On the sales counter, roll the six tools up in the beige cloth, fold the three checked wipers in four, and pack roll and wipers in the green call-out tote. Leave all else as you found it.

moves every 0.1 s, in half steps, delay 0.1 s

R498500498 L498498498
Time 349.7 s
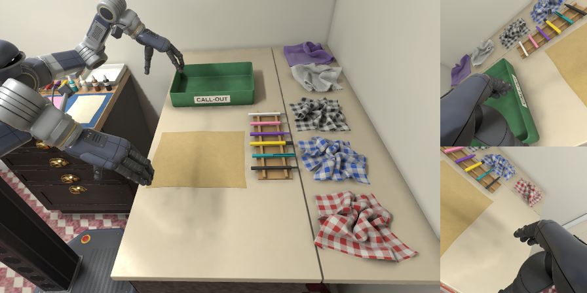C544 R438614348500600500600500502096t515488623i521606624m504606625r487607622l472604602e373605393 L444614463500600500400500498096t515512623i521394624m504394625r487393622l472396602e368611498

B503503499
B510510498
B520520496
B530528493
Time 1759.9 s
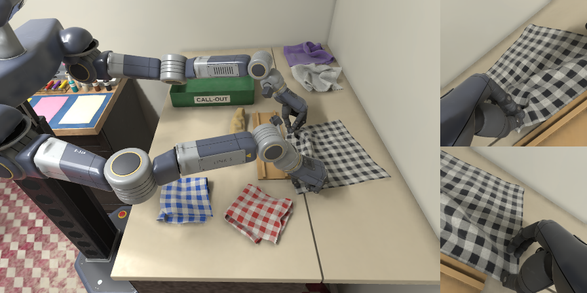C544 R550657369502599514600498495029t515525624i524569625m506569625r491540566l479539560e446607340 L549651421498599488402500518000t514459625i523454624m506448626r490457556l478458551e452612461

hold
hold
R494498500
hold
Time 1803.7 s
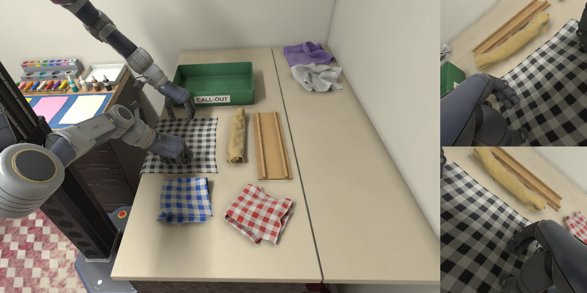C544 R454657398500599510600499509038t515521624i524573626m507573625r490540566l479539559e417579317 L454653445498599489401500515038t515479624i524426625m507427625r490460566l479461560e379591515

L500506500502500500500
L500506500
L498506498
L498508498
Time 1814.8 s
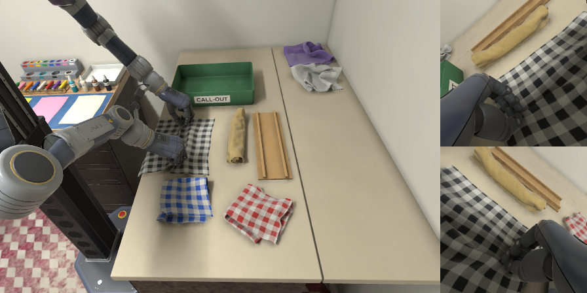C544 R454657398501599511600498509000t514544624i524548625m506550624r490543556l478542551e416580316 L455658445502600491401504515000t516456622i523443624m506444623r490457556l478458551e377593513

L498504502
Lt500491497i499506498
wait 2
Lm500504499
Li499507498
hold
Lm500505498
Lt500490496
hold
L498502502
R500502498 L498500502
R500500498 L500498502
R500496498 L500496502
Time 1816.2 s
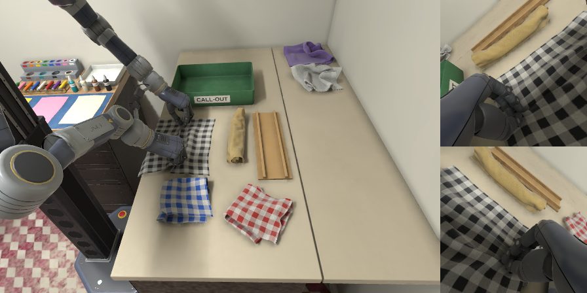C544 R454657398501599511600498509000t514544624i524548625m506550624r490543556l478542551e416580316 L455658445502600491401504515000t516456622i524444625m506445624r490457556l478458551e377593513

R498494498 L498492502
R498492500m500494497 L498490500
R498492500 L498492498
R498492500 L496492498
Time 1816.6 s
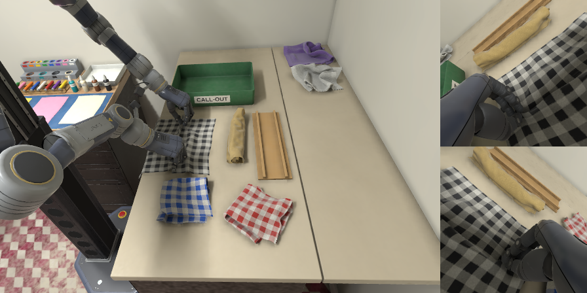C544 R454656398501599511600498509000t515546624i525549625m506549624r490543556l478542551e416580316 L455656445502600491401504515000t516456622i524444625m506445624r490457556l478458551e377593514

R498492500 L496492500
R498492500 L498492500
R498492500 L500492500
R498492500500502498500 L498492500
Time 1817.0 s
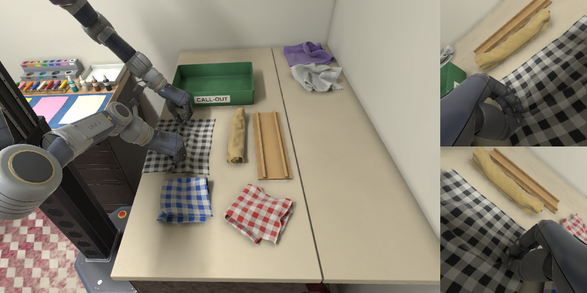C544 R454654398501599511600498509000t515546624i525549625m506549624r490543556l478542551e416579316 L455655445502600491401503515000t516456622i524444625m506445624r490457556l478458551e377592514

R498492500t500506498i498498499m500498499r500500501 L498492500
R496494500r500500502l501499502 L498492500
R498494498t500502499i498499499m500499500r500500501l501499501 L498492498
R498492498t500500499i499499499m499501500r500499503l501499503 L498492500500498500500
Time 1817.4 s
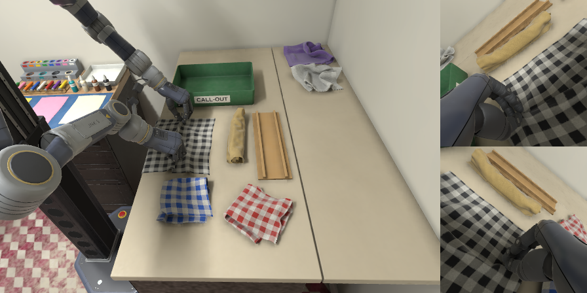C544 R454653398502599511600497509000t515545624i524550626m507550625r490542557l478541552e416579315 L455653445502600491401504515000t516456622i524444625m506445624r490457556l478458551e377592515

Ri500499500r500499504l500499503 L498494500
R498496500t501502499m499500500r500499504l500499504 L498496500
Rl500499502
Rt501502499i499498499r500499500 L498498500
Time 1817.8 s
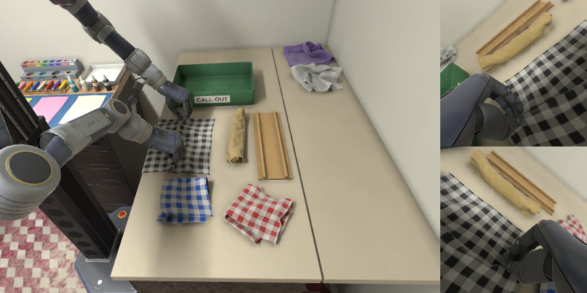C544 R454652398502599511600497508000t515544624i525551626m505551625r490541561l478540556e416579315 L455652445502600491401503514000t516456622i524444625m506445624r490457556l478458551e377592514

Rr500500499
hold
Rl501500499
hold
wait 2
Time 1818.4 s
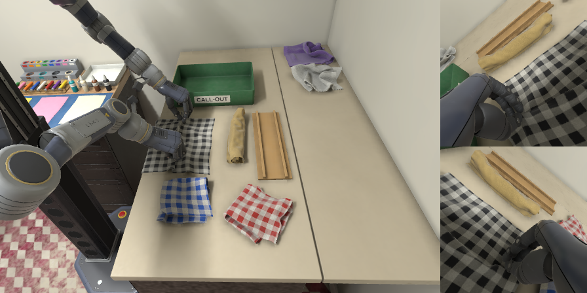C544 R454652398502599511600497508000t515544623i524551626m505550625r490541561l479540555e416579315 L455652445502600491401503514000t516456622i524444625m506445623r490457556l478458551e377592514

hold
hold
Rt500502499
hold
Ri500499500
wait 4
Ri499499499
hold
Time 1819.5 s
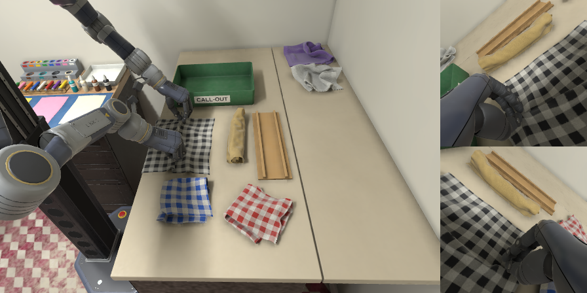C544 R454652398502599511600497509000t515544623i525551626m505550625r490541561l479540555e416579315 L455652445502600491401503514000t516456622i524444625m506445623r490457556l478458551e377592514

hold
hold
hold
hold
hold
hold
hold
Rt500501499
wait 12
Ri500498499
hold
hold
R498498500498500500500t501500500i500500501m500502500
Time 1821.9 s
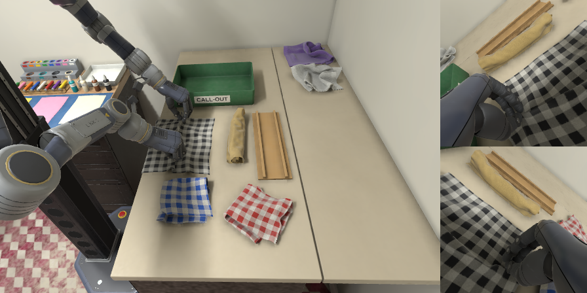C544 R454652398502599511600497508000t515543623i525551625m505550625r490541561l479540555e416579315 L455652445502600491401503514000t516456622i524444625m506445623r490457556l478458551e377592514

Rt500491501i500507501m500510501r500500502l500500502
R496498500t500482501i500515501m500518501r500501503
Rt499480501i500518500m501518501r500500504
R496498500498502500500r500500502l500500502
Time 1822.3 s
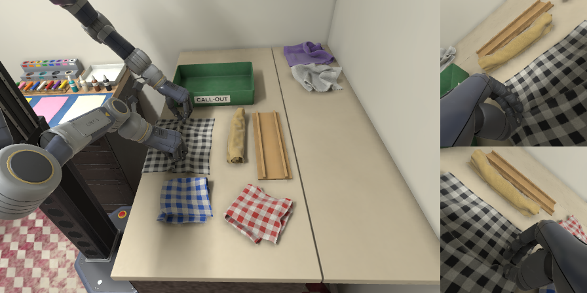C544 R454652398502600510600497509020t515529624i525563626m505565625r490542563l479540557e416579315 L455652445502600491401503514000t516456622i524444625m506445623r490457556l478458551e377592514

R496498500t500494500i499507499r500500502
R494498502r500499501l500500502
R494500500498502502500
R496500500t500501501r500499501
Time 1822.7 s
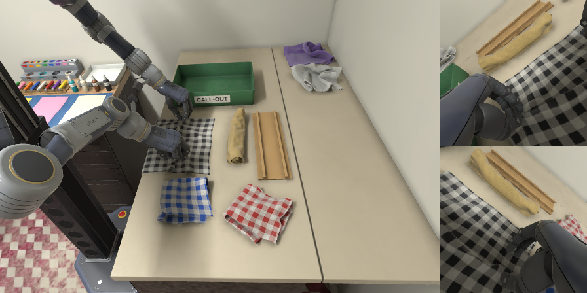C544 R453652398502600508600497507032t515523624i524570625m506570626r490541565l479540559e416579316 L455652445502600491401503514000t516456622i524444625m506445623r490457556l478458551e377592514

R496498500l500499501
R496498500t500501500
R496498500498502500500
hold
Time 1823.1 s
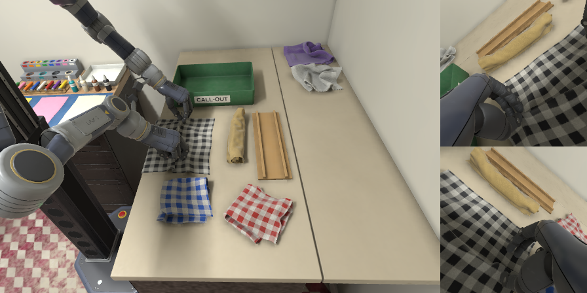C544 R453652398501600507600498506031t515524624i524570625m506570626r490540566l478539560e417580317 L455652445502600491401503514000t516456622i524444625m506445623r490457556l478458551e377592514

R496500500
R496504500
R496506500
R498508500
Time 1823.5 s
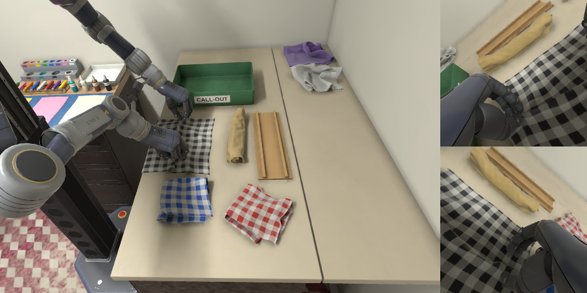C544 R452652398501600507600498506031t515524624i524570625m506570626r490540566l478539560e417580317 L455652445502600491401503514000t516456622i524444625m506445623r490457556l478458551e377592514

R498508500e506498504
R498508500
R498508498
R498508500
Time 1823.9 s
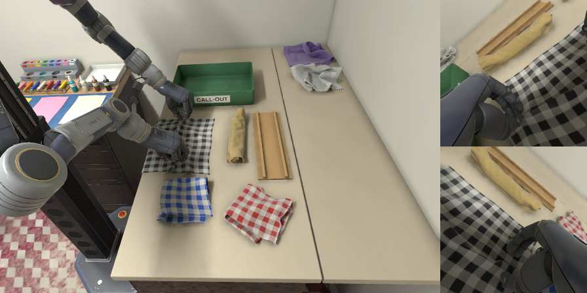C544 R452654398501600507600498506031t515524624i524570625m506570626r490540566l478539560e417580317 L455652445502600491401503514000t516456622i524444625m506445623r490457556l478458551e377592514

R498508500
R498508500
R496508500
R496506500
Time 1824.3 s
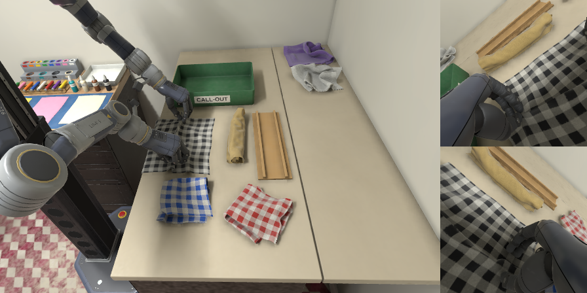C544 R452656398501600507600498506031t515524624i524570625m506570626r490540566l478539560e417581318 L455652445502600491401503514000t516456622i524444625m506445623r490457556l478458551e377592514

R498504498
Li498507497
R498500500
hold
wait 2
